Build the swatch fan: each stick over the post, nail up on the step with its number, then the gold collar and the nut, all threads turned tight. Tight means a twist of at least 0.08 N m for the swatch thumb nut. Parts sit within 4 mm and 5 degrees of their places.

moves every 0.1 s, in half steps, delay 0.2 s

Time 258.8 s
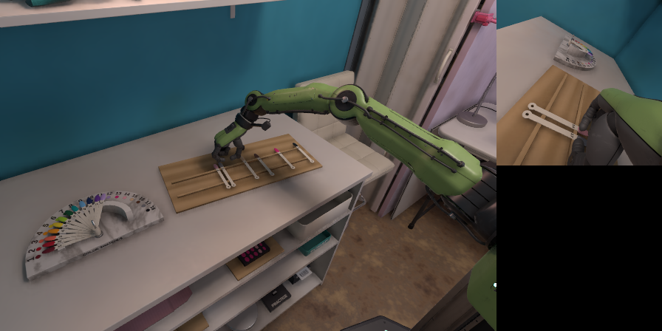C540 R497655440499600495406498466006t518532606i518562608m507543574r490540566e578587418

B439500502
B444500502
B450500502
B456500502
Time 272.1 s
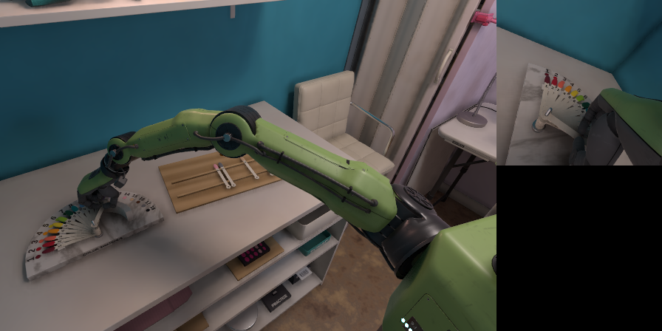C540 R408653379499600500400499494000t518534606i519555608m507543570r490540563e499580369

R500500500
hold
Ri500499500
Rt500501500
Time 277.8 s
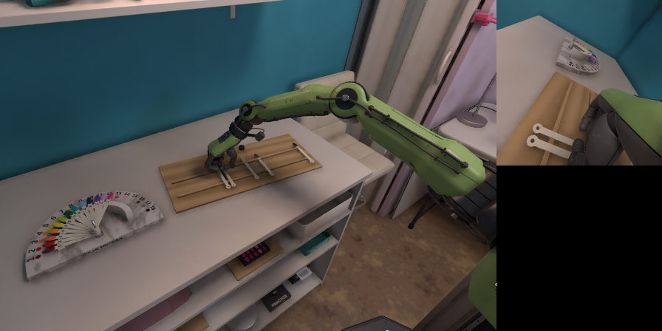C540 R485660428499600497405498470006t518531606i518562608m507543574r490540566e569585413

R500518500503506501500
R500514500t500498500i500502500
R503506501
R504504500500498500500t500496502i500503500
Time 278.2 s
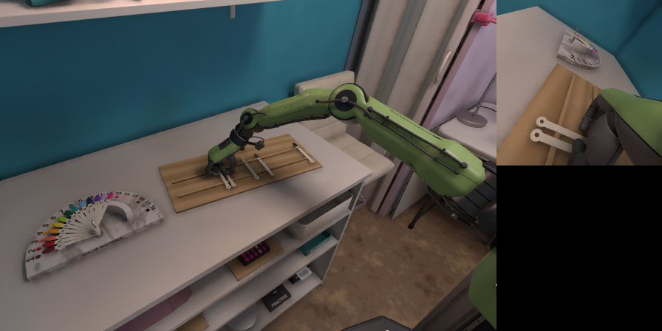C540 R485663428497600499404497473006t518532605i518563608m507543574r490540566e569585413

R505504502t500495502
R507504501498496501500t499493503i499504500
R507504501t499492502
R507504501499496498500
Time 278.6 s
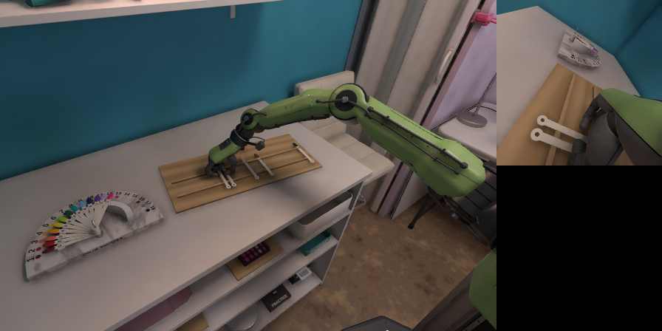C540 R485663428497600499404497472010t517529605i518566608m507543574r490540566e570586414

R504502500t500494502
R502500499
R502496499498496501500
R502494499t501501501i501498500
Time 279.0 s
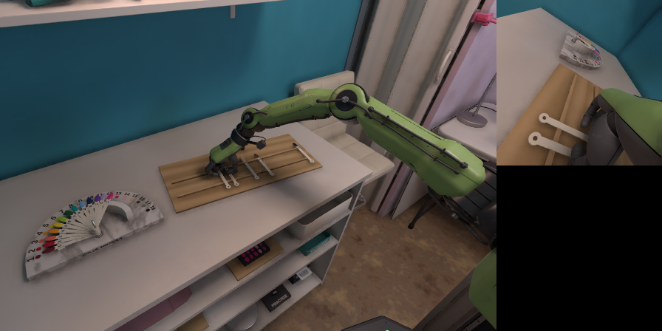C540 R486663428498600499405498470017t517524606i517568608m507543574r490540566e570586414

R500494500t500501499i500498499m500500499r500500499
R497496499500502500500t500502499m500500498r500500498
R495498498t500502499i500498499
R495498498500502500500t500505500i500496501m499500501r500500501
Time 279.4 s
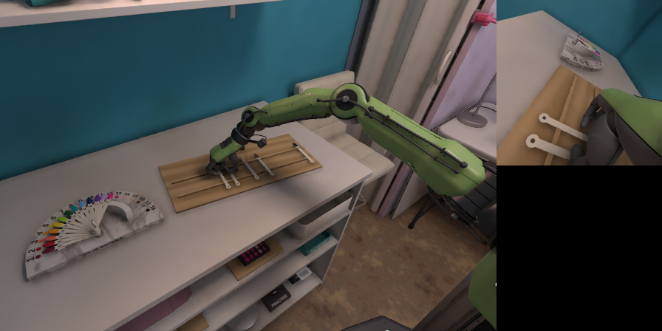C540 R486662428498600498405497469016t517524606i517567607m507543573r490540565e570585414

R495500498500502500500
R496500497500502500500t500504500
R497500499500502500500t500503500
hold
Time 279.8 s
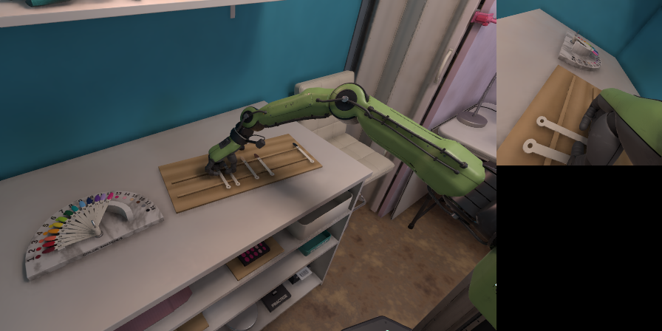C540 R485662428498600499404497471009t517529606i518563608m506543574r490540566e570585414

R500500500t500499500i500497499m500501500
Rm500501498r500500498
Rt501500500i500499499m500501500r500499500
Ri500499499m500500499r500500499
Rt500502500i500501500m500500502r500500501
hold
R499500498
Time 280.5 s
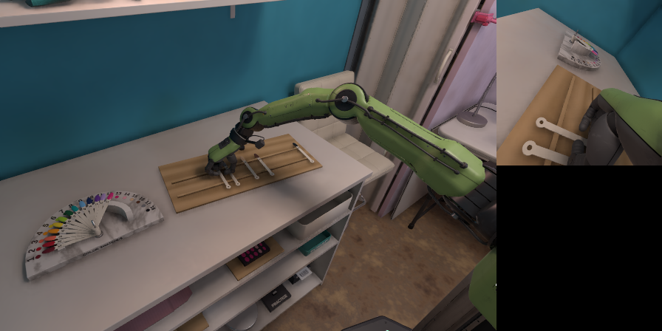C540 R485662428498600499404497471007t518531606i518562607m506543573r490540565e569585413

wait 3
R502506499500502500500
R502512499
R502510499500502500500
hold
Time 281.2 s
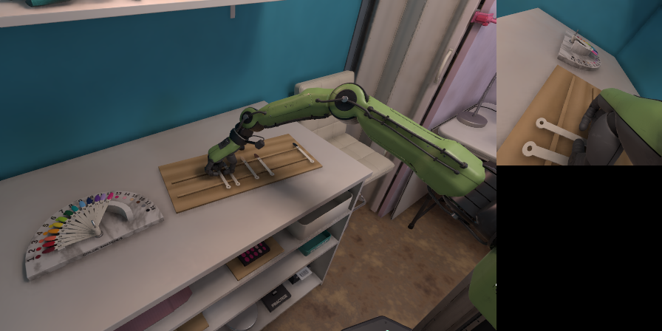C540 R485663427498600499404497472007t517531606i518563608m506543574r490540566e569585414

hold
hold
Rt501500500
hold
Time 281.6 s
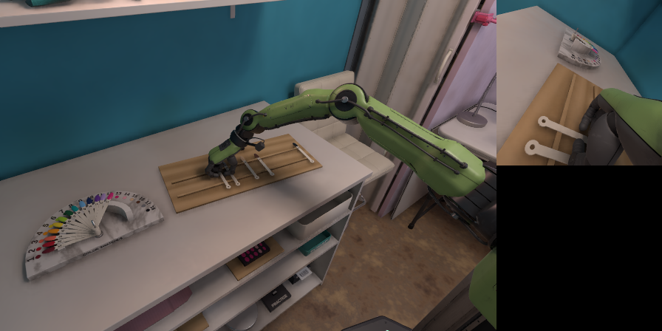C540 R485664427498600499404498473006t517532606i518563608m506543574r490540566e569585414

R500502500
R500502500501502502500t500504500i500495500
hold
R500502500500500500500i501495500
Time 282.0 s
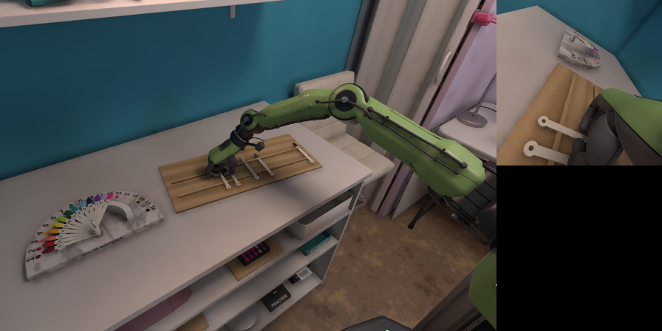C540 R485664427498600499404498473006t518532606i518562608m506543574r490540566e569585414

Rt500502500i501495500
Ri501495500
Rt500498500i500499499
Rm500500498r500500499
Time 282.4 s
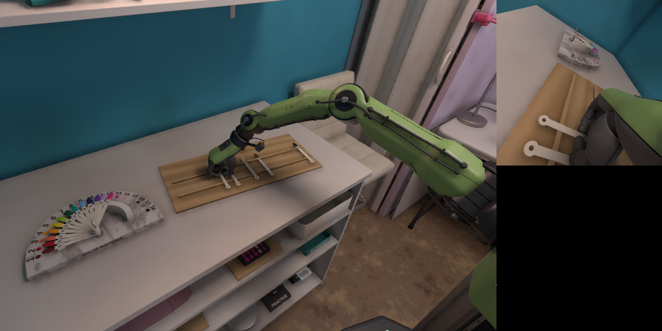C540 R485664427498600499404497473000t518535606i519556609m506544574r490540566e569585414

Rm500500497r500500498
Rt500502500i500498500r500500497
Ri500498500m500500498
R500498500
R500494500500498500500
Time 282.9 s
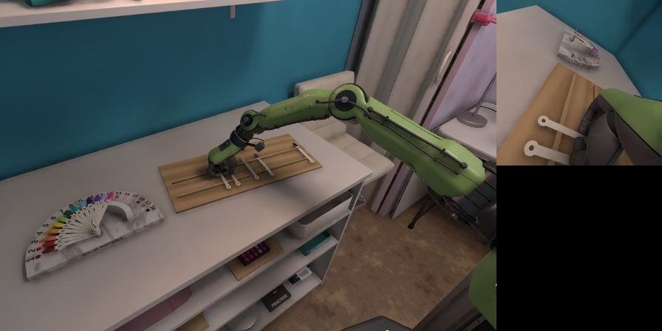C540 R485664427498600499404497473000t518535606i519556608m506544571r490540563e569585414

R500488500500496500500
R500482500497496499500i500498499
R499476498497496499500
R499470498497494499500
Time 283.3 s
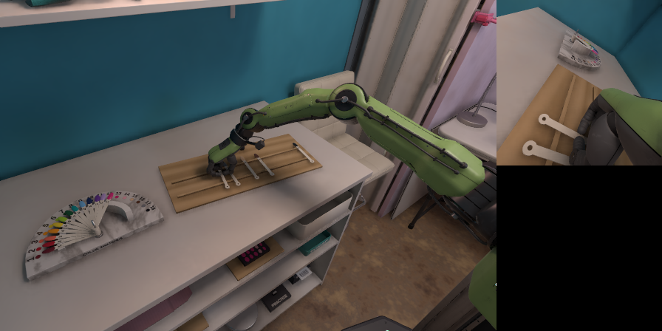C540 R485662428498600498404497471000t518535607i519555608m506544571r490540563e569585414

R500474500497494499500t500502499
hold
R500496500
hold
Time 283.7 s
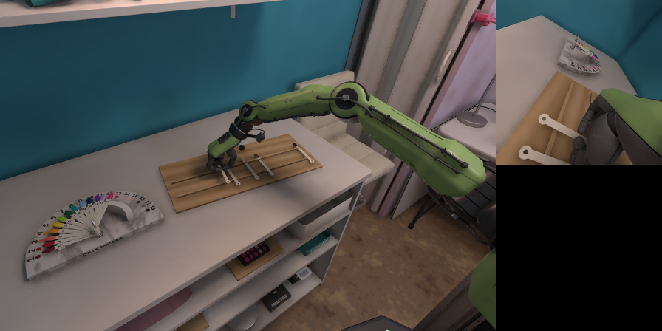C540 R485657428499600496405497468000t518535607i519555607m506544571r490540563e569584413

hold
R497498512500506513500
R492496526500512527500
R490494529499514534500
R490494525499514536500
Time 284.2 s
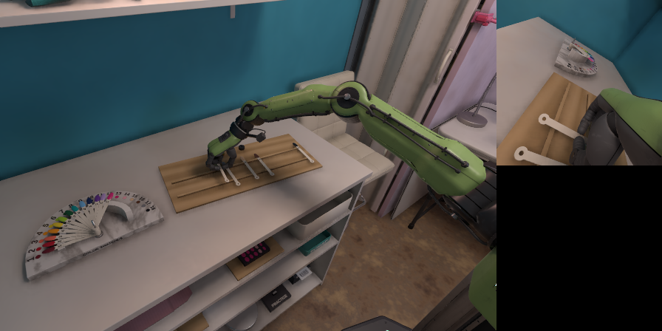C540 R483657430489599496405489472000t518535607i519555607m506544571r490540563e573585417

R488494521500516533500
R488492521500518533500
R487488519502518532500
R486486518502518532500
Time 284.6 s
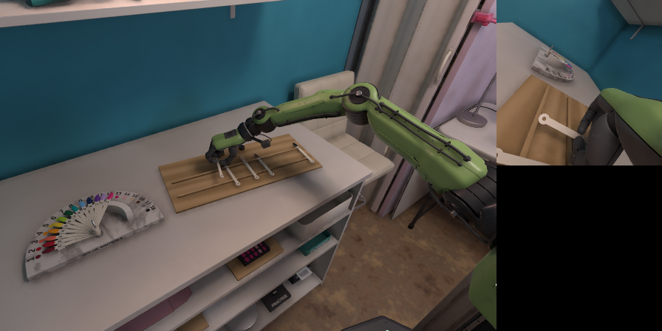C540 R480655435465594499408465483000t518535607i519555607m506544571r490540563e583591424

R485484516503520530500
R485484514503522530500
R482482513505522529500
R478482510504524527500
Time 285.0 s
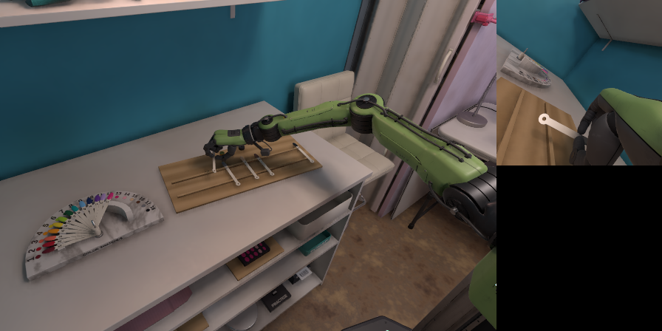C540 R476651439445583507416445495000t518535607i519555607m506544571r490540563e591602429

R476482509503528525500
R470480508504530522500
R466478499502532519500
R459478493499534512500
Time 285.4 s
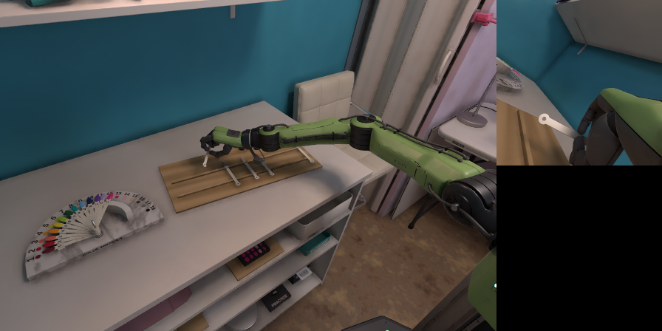C540 R470647442434572521428431509000t518535607i519555607m506544571r490540563e593620428

R450480484497532504500
R444478476495530494500
R443476465490526485500
R446474457487520477500
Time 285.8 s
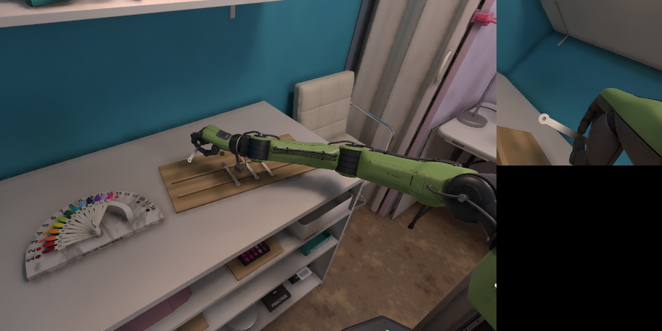C540 R461643439438570535435429527000t518535607i519555607m506544571r490540563e580638414

R455476453485512474500
R465480450483508470500
R474488450483504468500
R480494450483500468500
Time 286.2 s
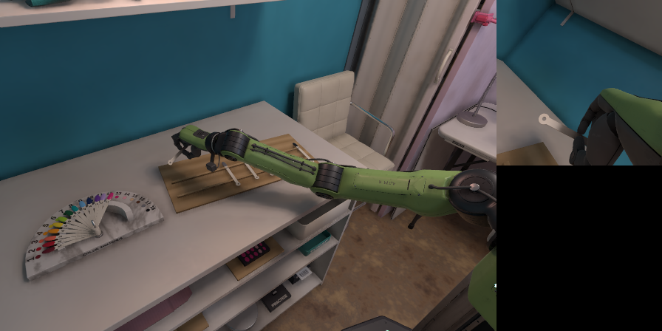C540 R452640429457584533426447541000t518535607i519555607m506544571r490540563e560636395

R489500450481498469500
R495504449481496469500
R498506445482494471500
R503508441480494472500
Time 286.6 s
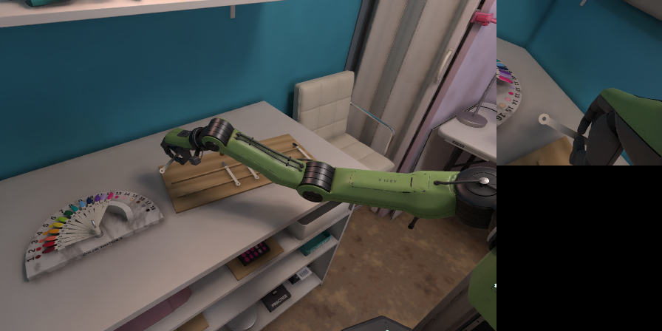C540 R450640418478596520416471546000t518535607i519555607m506544571r490540563e550625384

R506510435479494470500
R508512429479492470500
R511510421480490472500
R514506422483488473500
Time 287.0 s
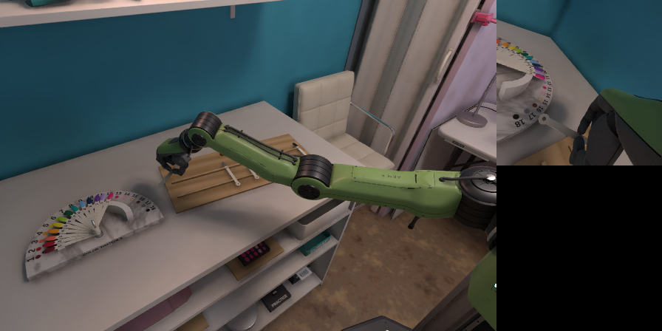C540 R452643403499600505410497543000t518535607i519555607m506544571r490540563e544614376

R509502449490492483500
R504500480
hold
hold
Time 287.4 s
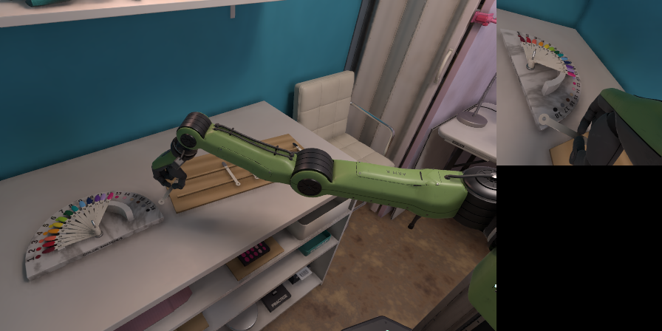C540 R454644392511599497408512538000t518535607i519555607m506544571r490540563e542608372

hold
hold
B504500500
B515500500
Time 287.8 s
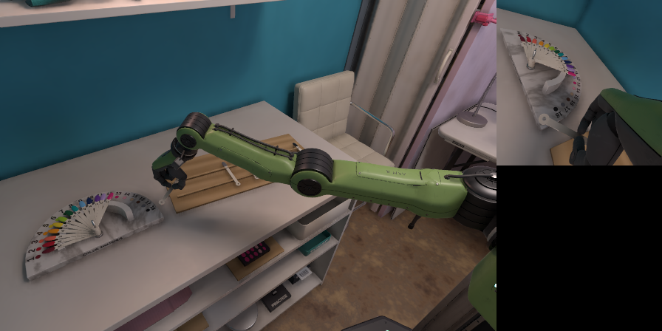C540 R454644392511599497408512538000t518535607i519555607m506544571r490540563e542608372

B530500499
B544500499
B554500499
B558500499
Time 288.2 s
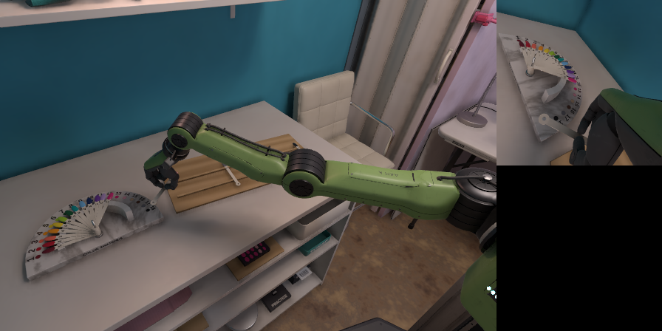C540 R444643389511599497408511538000t518535607i519555607m506544571r490540563e532608368

B556500499
B550500499
B539500499
B524500499
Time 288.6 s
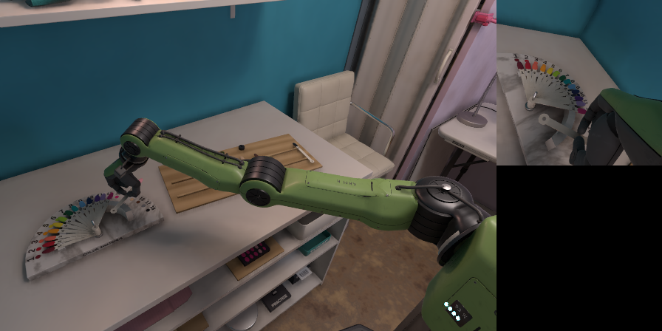C540 R421644382511599497408512538000t518535607i519555607m506544571r490540563e509608361

hold
hold
hold
hold
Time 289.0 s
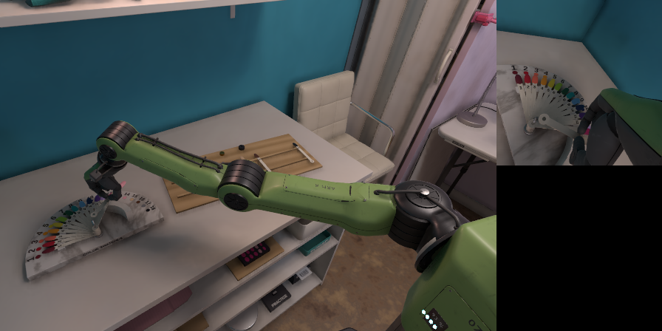C540 R416644381511599497409512539000t518535607i519555607m506544571r490540563e504608360

hold
hold
hold
hold
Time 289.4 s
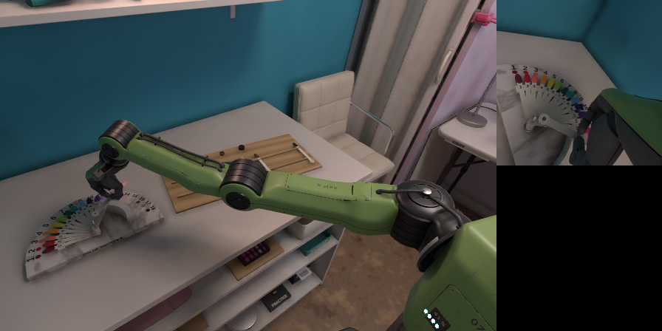C540 R416644381511599497409512539000t518535607i519555607m506544571r490540563e504608360

hold
R495508489501500502500
R492514479
R492514484499500503500
